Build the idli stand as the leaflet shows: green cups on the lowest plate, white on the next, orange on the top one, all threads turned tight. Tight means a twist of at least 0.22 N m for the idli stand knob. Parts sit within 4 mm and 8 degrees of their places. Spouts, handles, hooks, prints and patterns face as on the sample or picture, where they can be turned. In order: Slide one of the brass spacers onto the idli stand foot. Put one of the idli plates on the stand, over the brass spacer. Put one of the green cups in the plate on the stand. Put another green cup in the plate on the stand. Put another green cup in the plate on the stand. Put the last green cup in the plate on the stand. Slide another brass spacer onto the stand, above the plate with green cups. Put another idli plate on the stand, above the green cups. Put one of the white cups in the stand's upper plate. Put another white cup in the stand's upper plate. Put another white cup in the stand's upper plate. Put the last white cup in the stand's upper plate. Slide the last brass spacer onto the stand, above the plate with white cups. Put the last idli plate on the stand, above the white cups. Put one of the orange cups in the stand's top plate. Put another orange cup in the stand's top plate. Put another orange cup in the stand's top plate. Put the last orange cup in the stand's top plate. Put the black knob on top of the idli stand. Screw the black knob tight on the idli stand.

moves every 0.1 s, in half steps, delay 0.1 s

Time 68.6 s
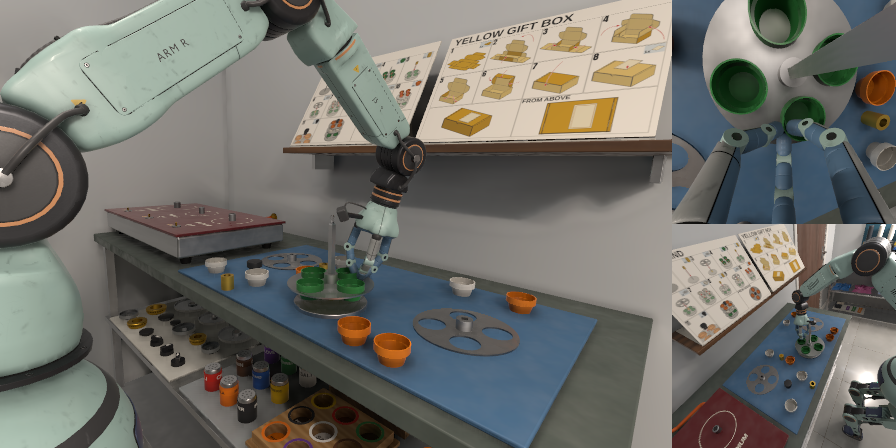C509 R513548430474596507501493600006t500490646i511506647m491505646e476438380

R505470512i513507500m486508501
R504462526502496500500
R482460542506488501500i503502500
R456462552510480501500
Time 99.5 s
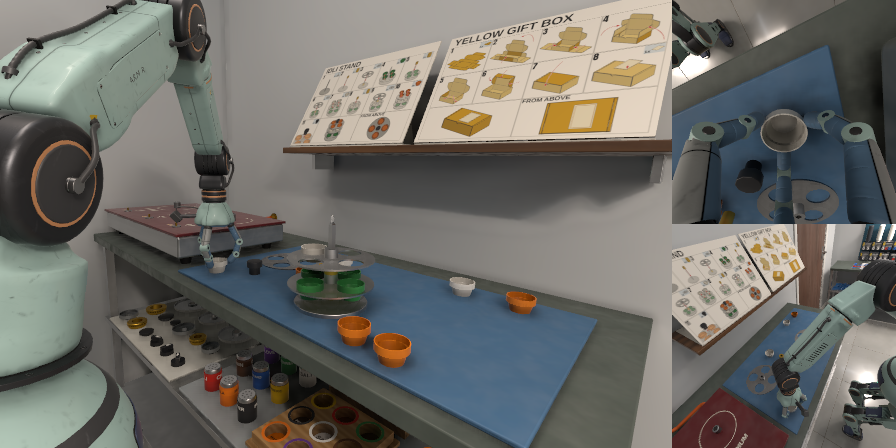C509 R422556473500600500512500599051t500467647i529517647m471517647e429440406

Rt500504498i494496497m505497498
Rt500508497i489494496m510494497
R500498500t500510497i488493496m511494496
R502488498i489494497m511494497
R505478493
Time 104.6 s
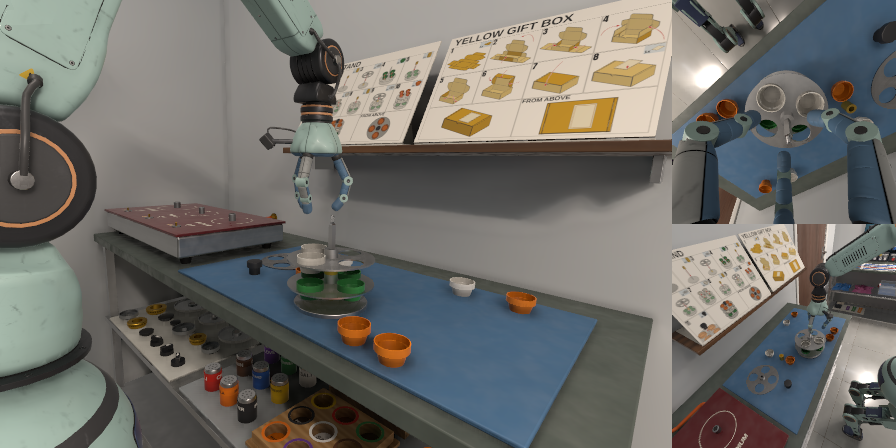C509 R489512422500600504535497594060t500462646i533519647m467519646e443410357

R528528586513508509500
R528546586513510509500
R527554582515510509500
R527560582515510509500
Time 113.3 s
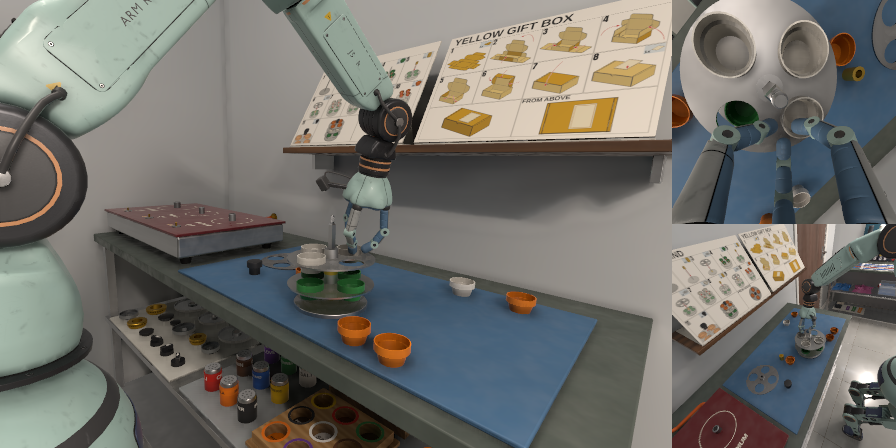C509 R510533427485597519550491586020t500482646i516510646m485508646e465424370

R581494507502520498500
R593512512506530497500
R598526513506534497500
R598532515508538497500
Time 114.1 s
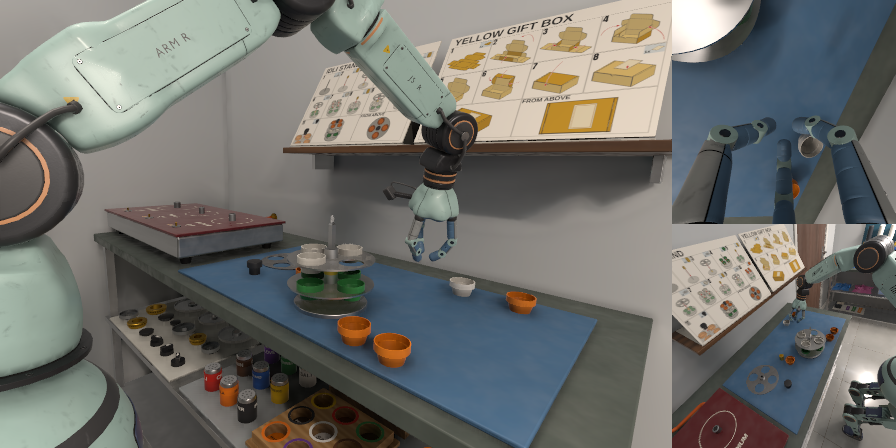C509 R548539432497595530581485557022t500481646i517510647m484509646e483440374

R584538515508528499500
R571536512508522499500
R547526508
R527516506502504498500
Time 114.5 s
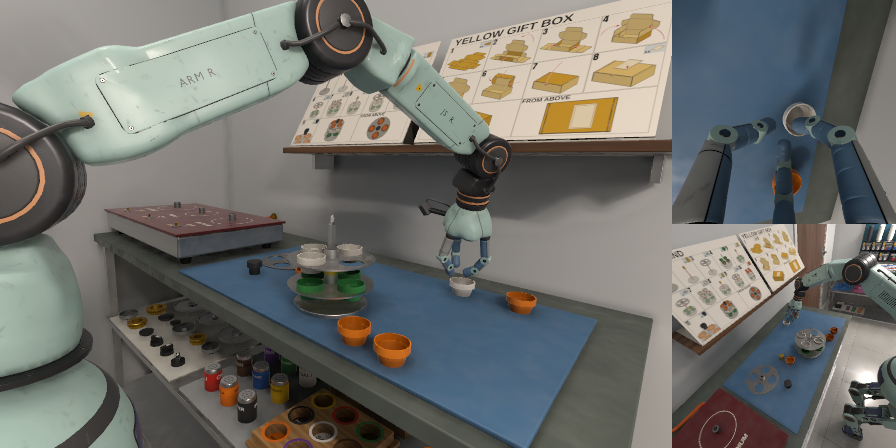C509 R566547435503594535591483538022t500481646i517510647m484509646e494455375

R512508503
hold
hold
R498506500
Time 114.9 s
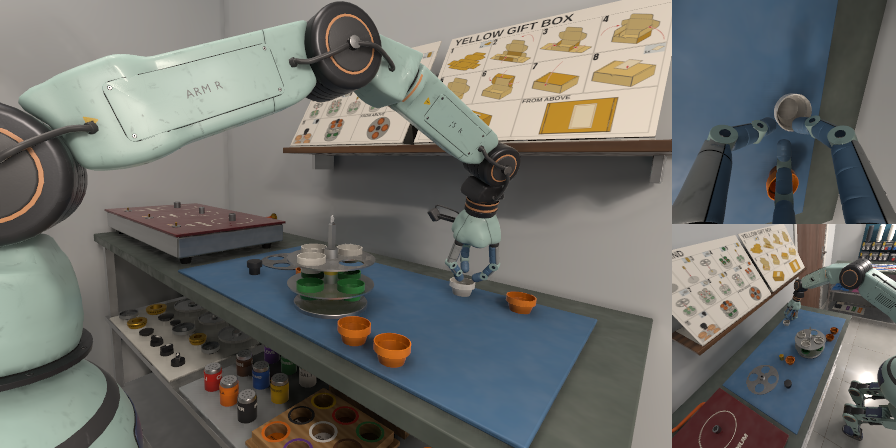C509 R570549435504593536591482536022t500481646i517510647m484509646e496459375

R498514500
R500524500
R500530500
R500526500502502500500
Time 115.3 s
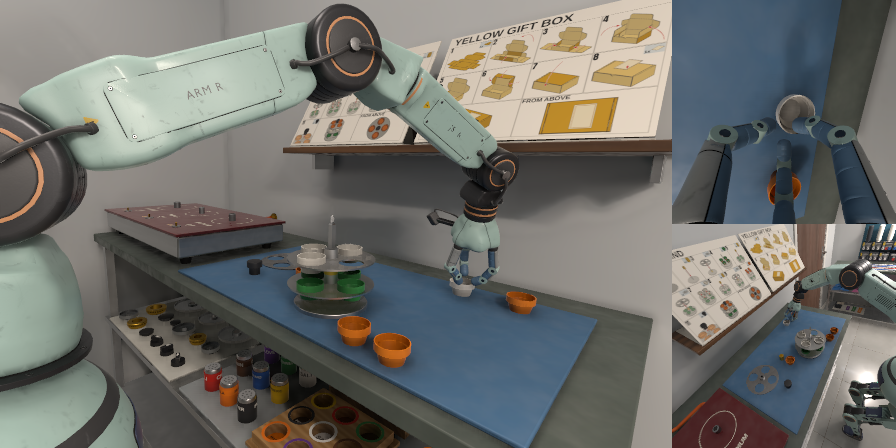C509 R570552435504593536591482536022t500481646i517510647m484509646e496460375

R500518500
R500510500500500500500
hold
hold
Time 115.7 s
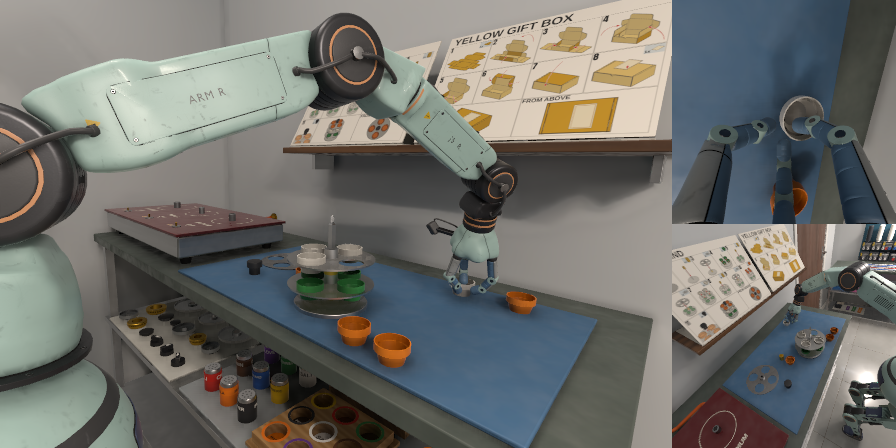C509 R570556435505593536592482536022t500481646i517510647m484509646e497462376

hold
Rt500505500i495497500m503498501
hold
Rt500505500i495497500m504498500
Rt500505500i495497499m505497499
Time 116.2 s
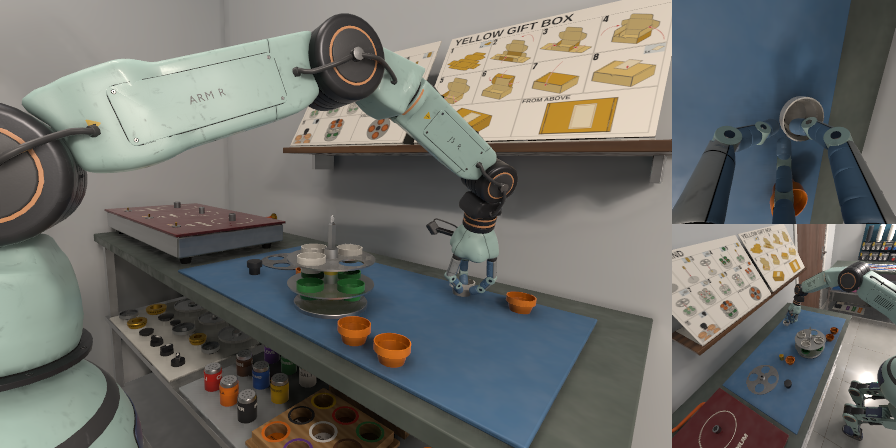C509 R570556435505593536592482536015t500485646i513508647m486508647e497462376

Rt500505500i495497500m505497500
Rt500505500i495497500m504497500
Rt500505500i498498500m504497500
Rt500501499m502499499
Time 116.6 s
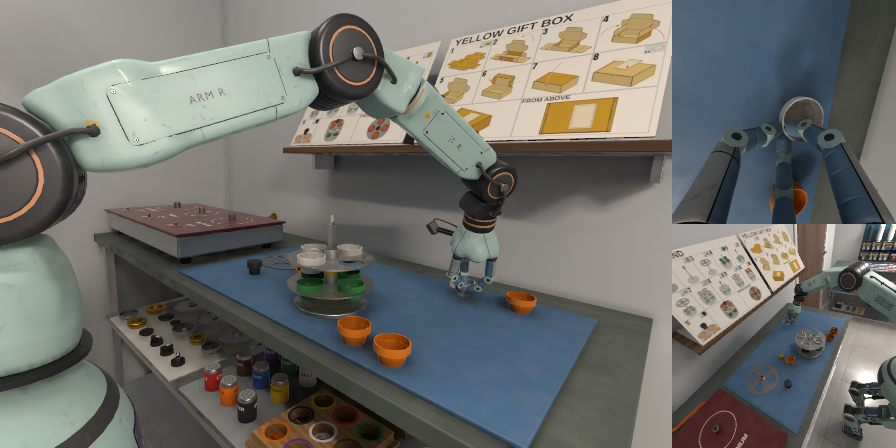C509 R570556435505593536592482536005t500490647i509506648m490505647e497462376

Rt500503498i493496496m505498497
R500500500t500506496i488493493m509496495
R498494500t500507496i488493492m509496495
R498482498i489493493
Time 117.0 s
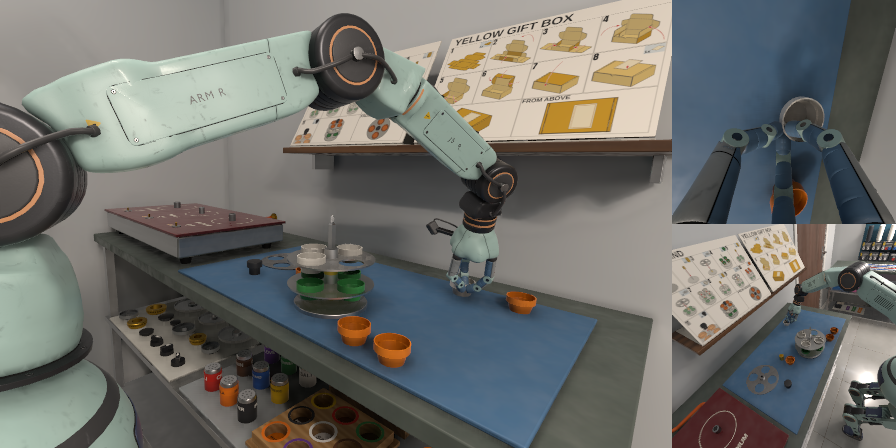C509 R570556435505593536592482536002t500491646i508505647m492503646e497462376

R487466493m508498496
R469450485498500500500
R450440478
R433438470496498500500
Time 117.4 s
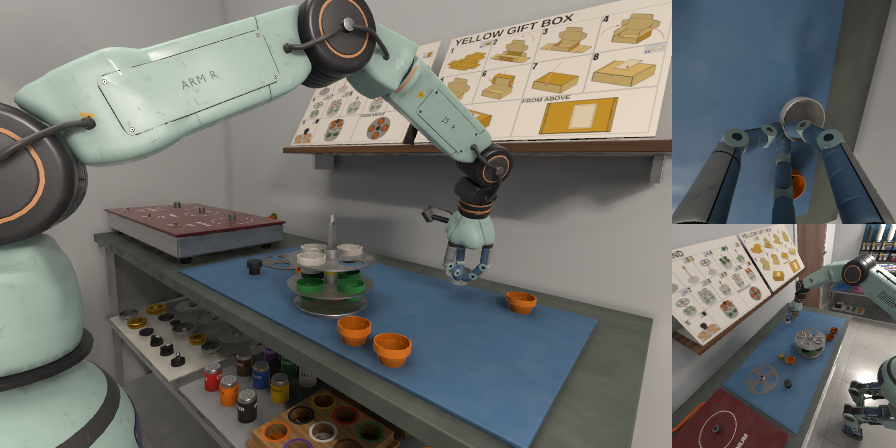C509 R565548433505593536592481536001t500492646i508505647m492503646e494455374

R423440465494498503500
R416444463494498503500
R414448462494496503500
R412454462492496501500
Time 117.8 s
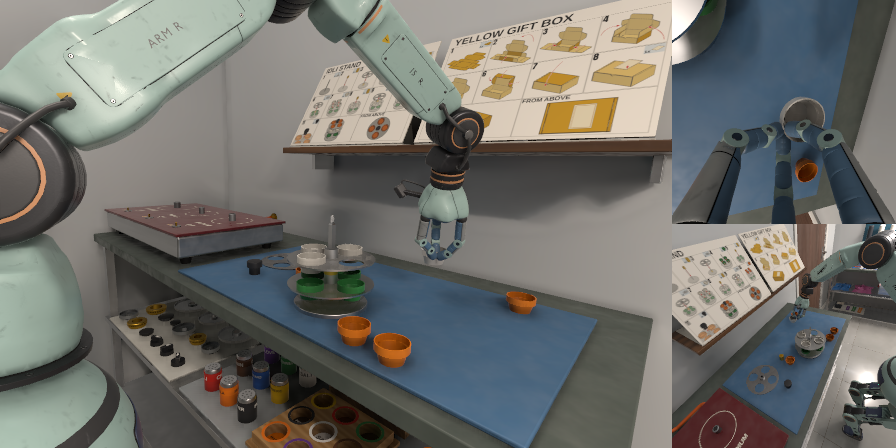C509 R548535425504594533591483537001t500492646i508505647m492503646e481435370

R410458462492498503500
R410462460494498503500
R410470458494498503500m509499495
R408478460492498503500
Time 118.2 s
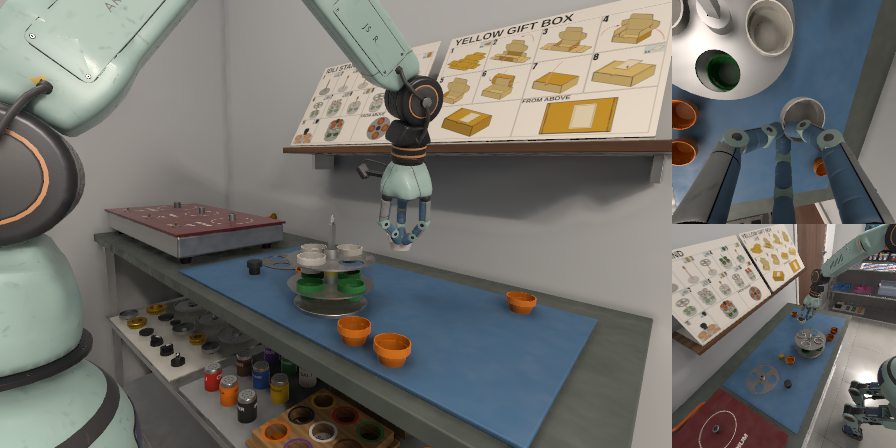C509 R528526417504596529591485539001t500492646i508505647m492503646e465421363

R412492462
R421508465496498502500
R439516473
R462518483
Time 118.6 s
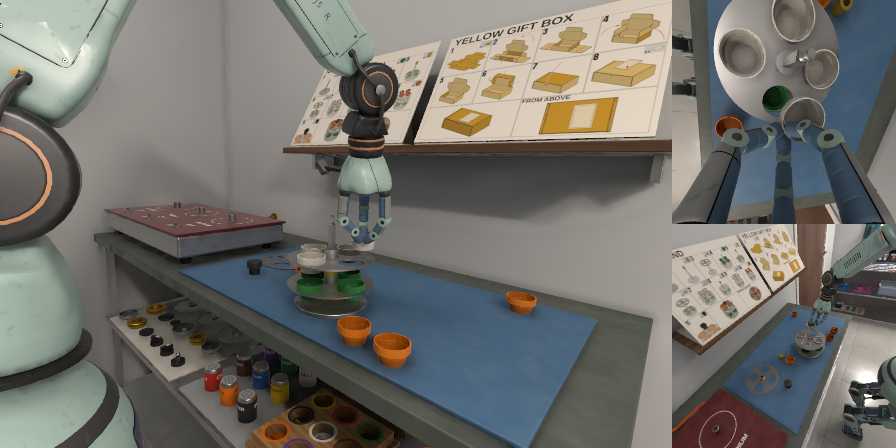C509 R509526409503596526590487541001t500492646i508505647m493504646e452413356

R481514492
R494506497
hold
hold
R500500500498500500500
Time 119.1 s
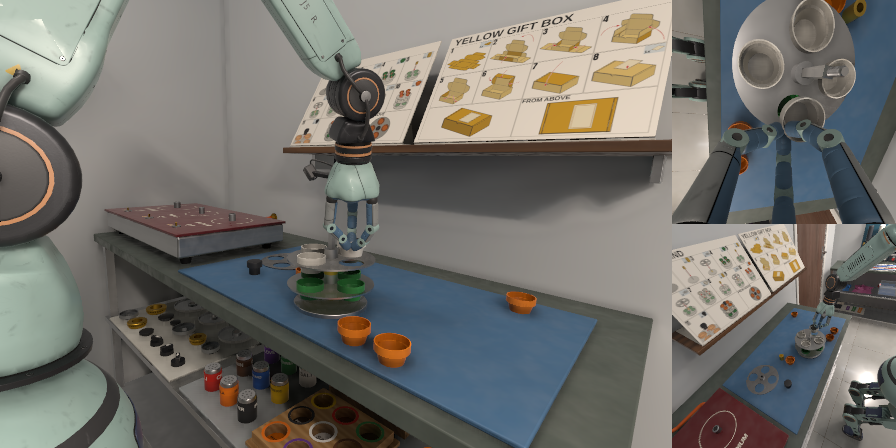C509 R506528407502597526590487541001t500492646i508505647m493504646e449411355

hold
Rt500505498i489492493m509499497
hold
R502504500502500502500
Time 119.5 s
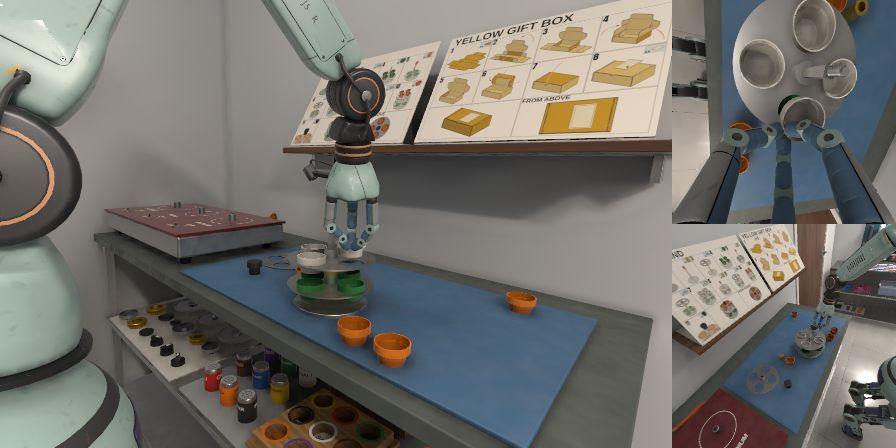C509 R506528407502597525590488541001t500492646i508505647m493504646e450412355

R502510502502498504500
R502520502
R502530500500500502500
R500532500
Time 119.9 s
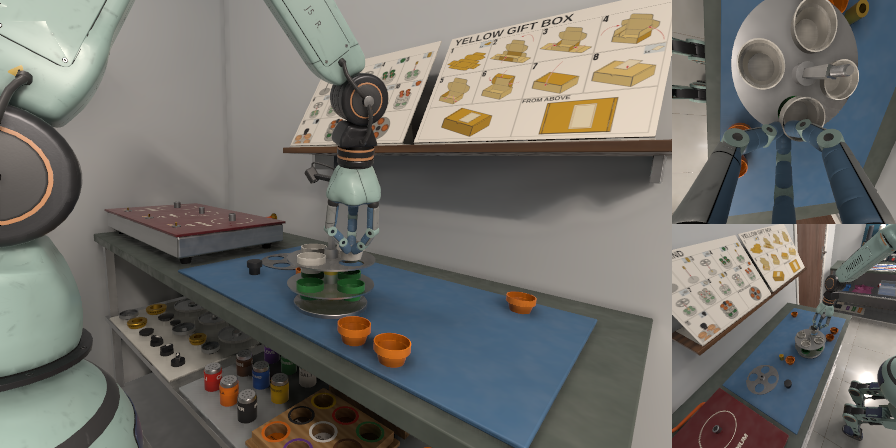C509 R506531407500597526590489542001t500492646i509504647m493504646e452413356

R500524500
R500514500
R500506498
hold
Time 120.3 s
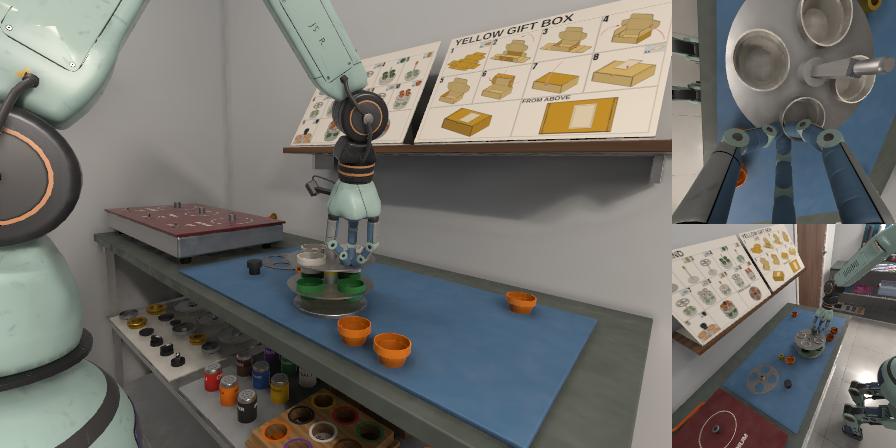C509 R506536407500597526590489542001t500492646i509504647m493504646e455414358

R500500500
Rt501505497m508500496
hold
hold
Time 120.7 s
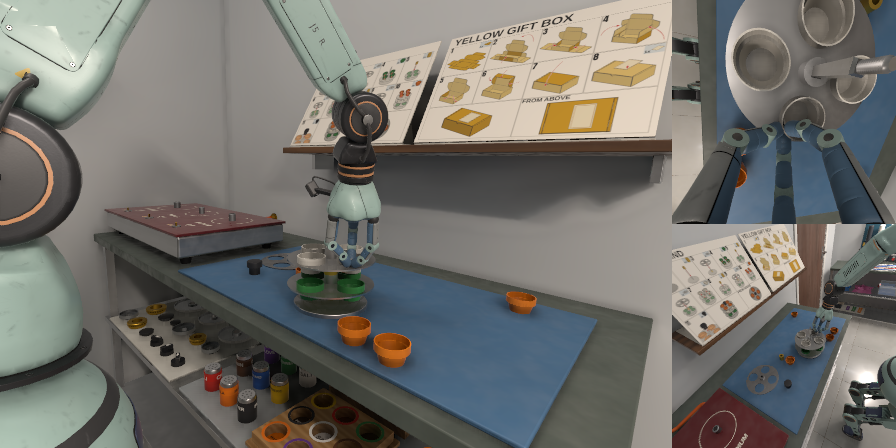C509 R506536407500597526590489542001t500492646i509504647m493504646e455414358

R500498500t500503499i493496496m504500498
Rt500501500i499500500m501500500
R500498500t500498500i502501500m498501500
R500496500t500496500i503502500m497502500
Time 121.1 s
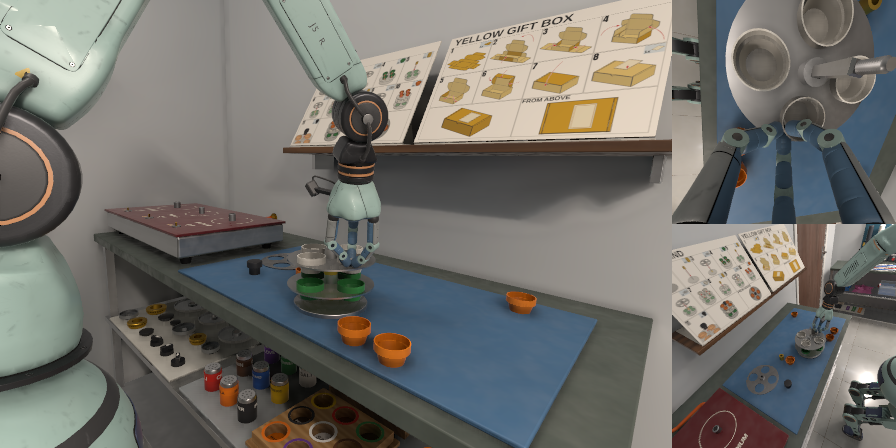C509 R506536407500597526590489542003t500491646i510505648m492504646e455414358

R500488500t500490500i508504499m491505500
R500478502t500482500i515509499m484510500
R505456510t500486500i512507499
R512438521498504500500i508505500
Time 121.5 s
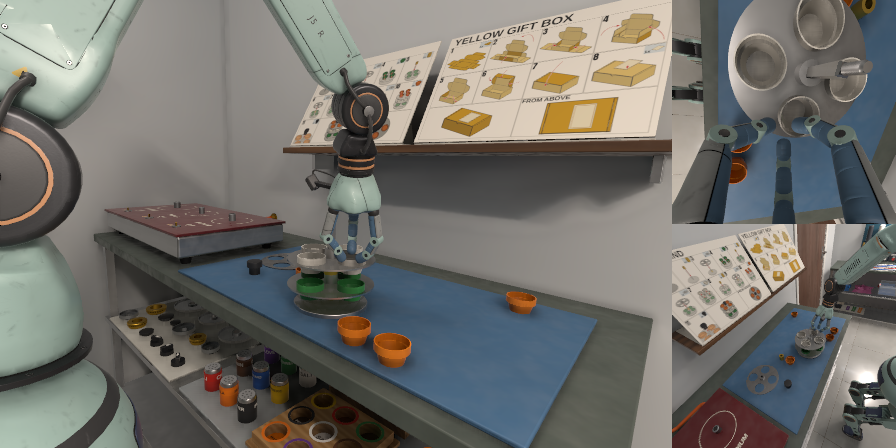C509 R506532408500597526590489542029t500477646i519511646m482510646e453413357

R522438546494510503500
R529450574492514505500
R526472594490518505500
R515494601490518503500
